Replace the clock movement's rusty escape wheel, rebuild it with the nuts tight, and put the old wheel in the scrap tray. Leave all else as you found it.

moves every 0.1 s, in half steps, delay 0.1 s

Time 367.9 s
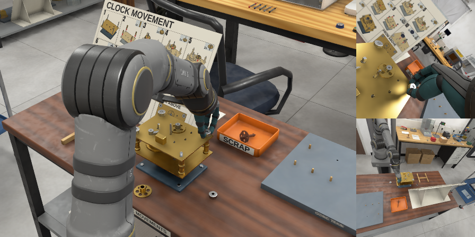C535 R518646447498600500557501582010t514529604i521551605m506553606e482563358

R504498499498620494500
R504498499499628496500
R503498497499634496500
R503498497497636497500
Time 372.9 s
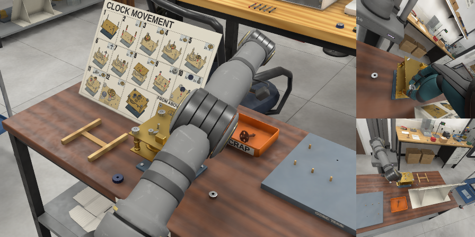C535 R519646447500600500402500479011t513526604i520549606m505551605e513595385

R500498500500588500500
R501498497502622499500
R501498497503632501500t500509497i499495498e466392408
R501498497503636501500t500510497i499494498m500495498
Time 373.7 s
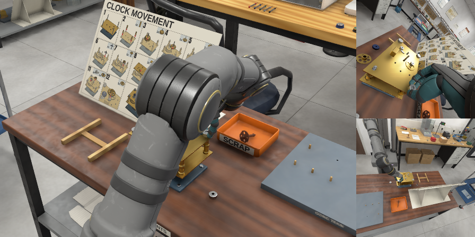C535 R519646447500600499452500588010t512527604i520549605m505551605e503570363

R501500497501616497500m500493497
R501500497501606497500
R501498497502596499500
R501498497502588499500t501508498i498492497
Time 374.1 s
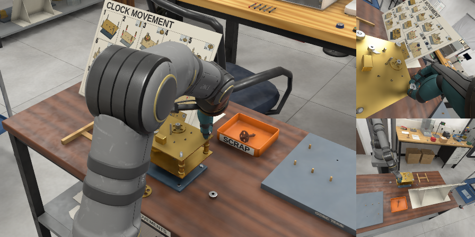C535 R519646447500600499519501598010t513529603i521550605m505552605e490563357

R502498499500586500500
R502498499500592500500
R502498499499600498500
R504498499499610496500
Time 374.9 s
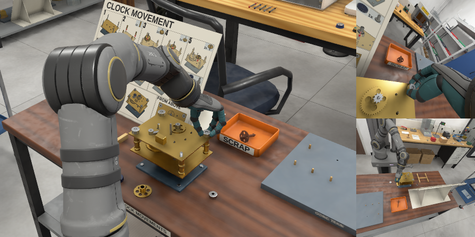C535 R519646448499600500600501505010t514527604i520549605m505550605e473570373

R501498497499636498500t499511497m500496498
R501498497497636499500
R501498497500634500500
R499498496498606501500
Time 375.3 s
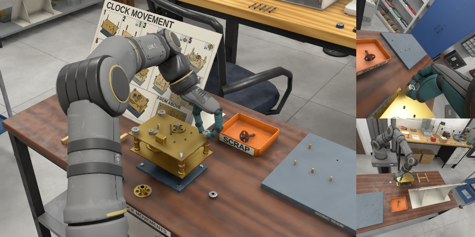C535 R519646448500600500579500439010t513526604i520549605m505550605e472580386

R499498496498564501500i498494498
Rt501505498i499497499m500498499
Rt501500500i501500500m500501500
R499498498500472500500t500499500i500501500
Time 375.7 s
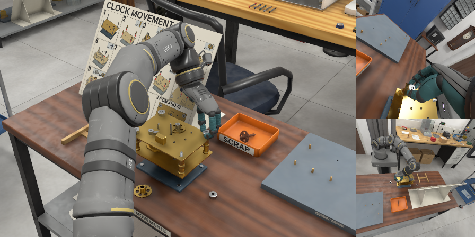C535 R519646447500600500551500414011t513526604i520549605m505550605e478592394

R499498498500428500500t499499500i500502500m500502500
R499498498500390500500t499498500i499502500m500503500
R499498498500370500500t499497500i500503500m500504500
R499498498500362500500t500497500i500503500
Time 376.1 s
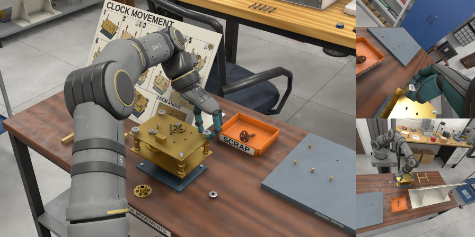C535 R519646447500600500580500440016t513523605i520551605m505552605e474585389

R499500498500360500500
R497500499500358500500t501500500i500503500m500502500
R497500499500360500500t500501500
R497498499500366500500
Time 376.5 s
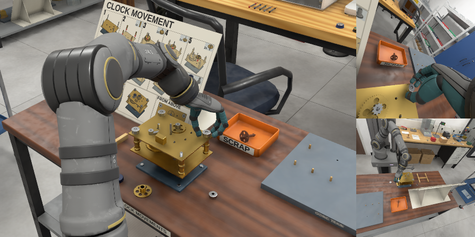C535 R519646447500600500597500526021t513522605i520555605m505556605e474567369

R497498499500376500500i500501500
R498498501500386500500
R500498500502396499500
R503496501502406499500m501500500
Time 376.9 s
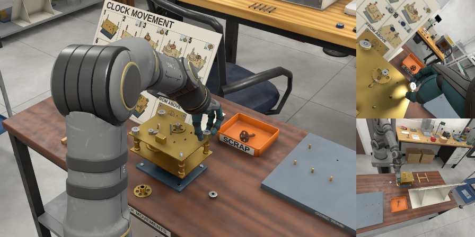C535 R518646447499600499565502576022t513522605i520556605m505556605e479563361

R504496501504410499500
R504498501502408499500
R503496501504400499500
R501496502503392501500
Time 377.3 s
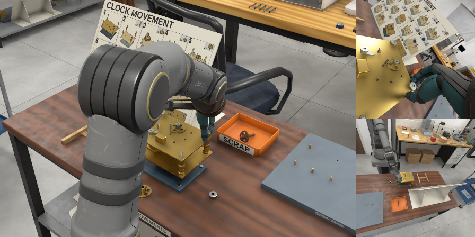C535 R519646446500600498517502598022t512522605i520557605m506556605e488563357

R501496504503380501500m500500501
R501496504503372503500
R503498501503366503500
R504498501503362501500
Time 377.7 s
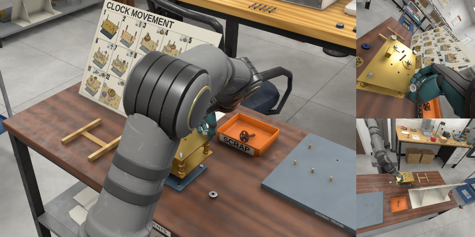C535 R519646447500600499450501587022t512522605i520556605m506557606e500567361

R504500499501362502500
R504500499500362500500
R504500499500364500500
R504500499500378500500t500504500i500497500m500495499
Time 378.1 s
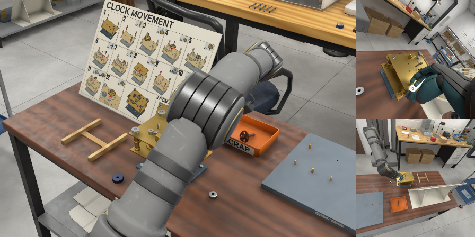C535 R519645447500600500403500524022t512522605i520556605m506557606e512581372

R502502499498418501500t500505500i500496500m500494499
R500502500498458501500t500505500i500496500m500494500
Ri500496500m500495500
Rt500500499i500496500m500501500
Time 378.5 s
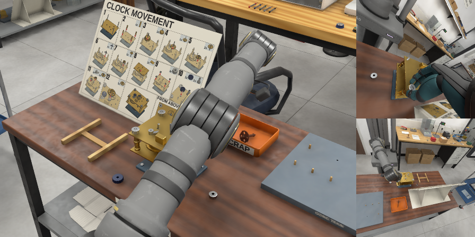C535 R519646447499600500402499479014t513525605i520552605m506552606e513595384

Ri500496500
R502500499i500495500
Rt500506499i499499499m500496499
Rt501510498i499498498m499494498
Rt500508499i499498499m500495499
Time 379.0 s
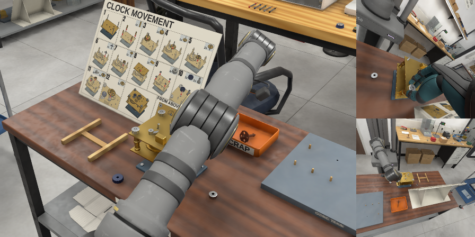C535 R519646447499600500402499478013t513525604i520550605m506551605e513596385

Rt500508498i499497499
Rt500509498i499496499m500495498
Rt500510497i499495498
hold
Rm499494498
hold
Rt500510497
R500500500500512500500
R500500500500552500500t500511497m500494497
R500498500500594500500t500512496i499494498m500493497
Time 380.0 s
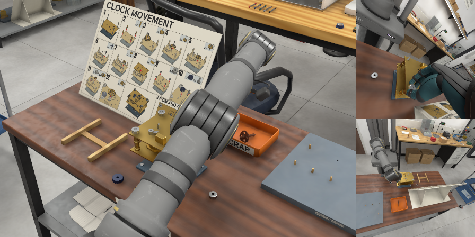C535 R519646447499600500402499480011t513527604i520550605m505551606e513595384

R499498498502622499500t500513496e484392411
R499498498500634500500
R501498497500636500500
R501500497500636500500
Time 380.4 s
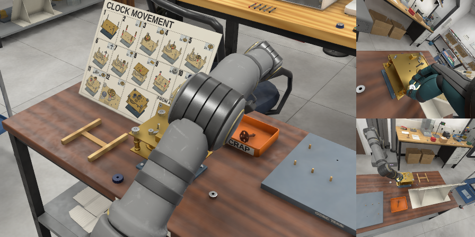C535 R519646447500600500408500540011t513527604i520549605m505551605e511580371

R501500497502636499500
R503500497502634499500
R503500497502624499500
R503500497499614498500
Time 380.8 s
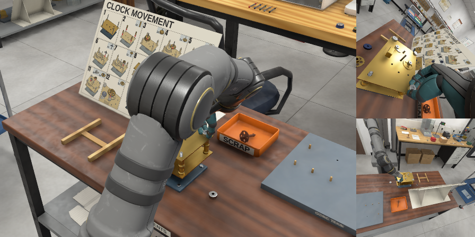C535 R518646447500600500465500594010t512527604i520549605m505552606e499567360

R503500497499602498500m499490496
R502500499500594500500
R502500499502588499500t501510497
R501500497500588500500
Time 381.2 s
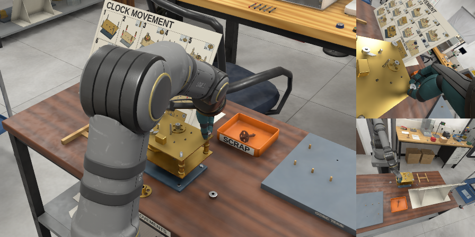C535 R518646447499600500534501594010t512529604i521550605m505553606e485563357

R503500497499592498500
R504498499499600496500
R506498498498612494500
R506498498498624494500
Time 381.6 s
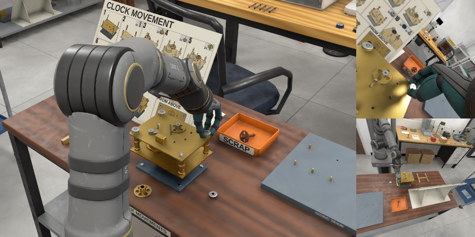C535 R518646447498600501578501563010t513529604i521551605m504553606e478564363

R503498497498632494500
R503498497497636497500
R501498497497636497500
R502498499499636498500
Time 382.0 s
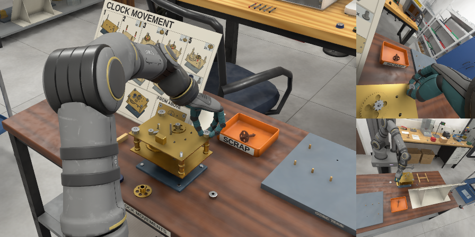C535 R519646447499600500600501491010t513527604i521550605m504549605e472573378

R502498499499636498500t500512496m501495497
R501498497500632500500
R501498497500598500500
R501498497498556501500t501511497
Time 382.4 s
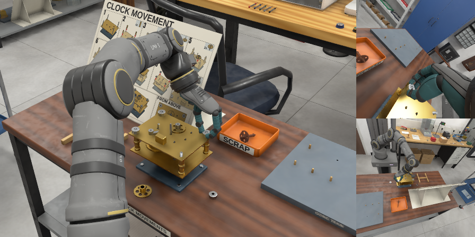C535 R519646447500600500564500423010t512527604i521550605m505550605e477589393

Rt501505499i499498499m500498499
R501500497500502500500t501500500i500501500m499500500
R501500497500464500500t500499500m500501500
R502498499500420500500t500499500i500502500m500502500
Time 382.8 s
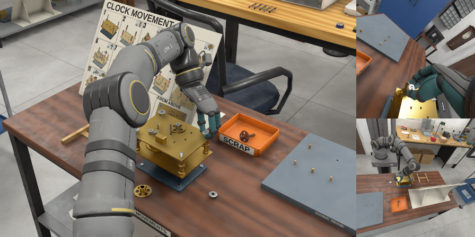C535 R519646447500600499551499414012t512526605i521550605m505550605e479592394

R502498499500384500500t500498500i500502500m500503500
R501498497500368500500t500496500i500504500m500505500
R499500498500362500500
R499500498500362500500t500498499
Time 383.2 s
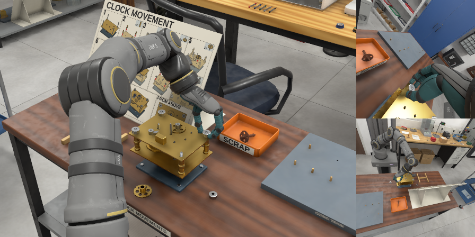C535 R519646447500600500588500453018t512523605i521553605m505553605e472579385

R497500499500362500500t500500499i500502500
R497500499500362500500t500501500m500501500
R497498499500370500500i499501500
R499498498501380502500
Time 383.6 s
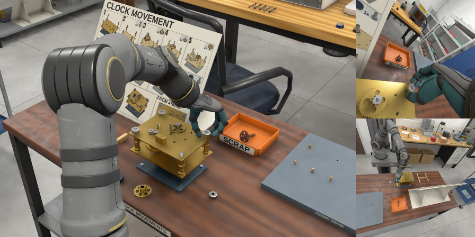C535 R519646447500600499592500540022t512521604i521556605m505556605e476565365

R501498497501392502500
R504498499503402501500
R506498500502410499500
R506498500502412499500
